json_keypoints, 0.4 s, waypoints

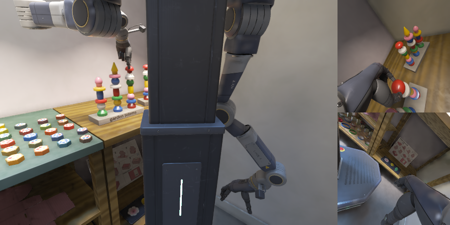R 103 -289 546, 0 0 -100, 65 76 0, 96, tips 15 -12 123, 21 106 124, 4 106 125, -13 107 122, -28 104 102. L 504 197 1099, -3 -3 -100, -100 -4 3, 22, tips 18 -20 124, 15 -69 125, 7 -45 62, -10 -43 56, -22 -42 51. Base. Camera -475 50 1172, 94 -7 -32, -7 -100 1
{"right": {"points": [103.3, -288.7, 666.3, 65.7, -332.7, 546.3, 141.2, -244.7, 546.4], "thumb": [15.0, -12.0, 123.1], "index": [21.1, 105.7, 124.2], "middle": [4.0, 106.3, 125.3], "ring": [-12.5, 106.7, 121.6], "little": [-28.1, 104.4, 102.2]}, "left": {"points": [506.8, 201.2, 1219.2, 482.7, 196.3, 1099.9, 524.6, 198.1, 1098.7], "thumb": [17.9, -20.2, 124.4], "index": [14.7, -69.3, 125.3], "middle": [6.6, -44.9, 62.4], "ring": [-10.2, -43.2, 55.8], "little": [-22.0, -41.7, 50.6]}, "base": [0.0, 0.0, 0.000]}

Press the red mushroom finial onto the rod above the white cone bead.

{"right": {"points": [102.7, -289.0, 666.4, 65.1, -333.1, 546.3, 140.6, -245.1, 546.4]}, "left": {"points": [505.9, 200.9, 1206.0, 490.2, 196.5, 1086.3, 517.6, 197.7, 1085.8], "thumb": [16.6, -44.8, 117.6], "index": [18.1, -46.5, 118.2], "middle": [6.6, -44.9, 62.8], "ring": [-10.7, -43.6, 55.4], "little": [-21.1, -40.4, 51.5]}, "base": [-0.5, -0.4, 0.000]}
